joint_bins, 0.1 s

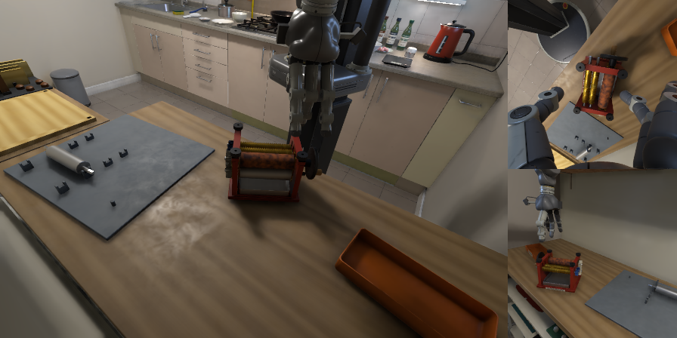R joints -11 15 40 109 -34 80 -29, 369 311 254, -7 -11 -99, 47 87 -13, 103, tips 0 -64 176, 30 123 159, 0 62 178, -30 125 157. Torso joints 791. Base. Camera 745 682 480, -45 -62 -65, -84 54 7

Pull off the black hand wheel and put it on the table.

119 136 128 123 124 128 144 172 128 128 128 128 128 128 128 128 128 128 128 128 128 128 128 128
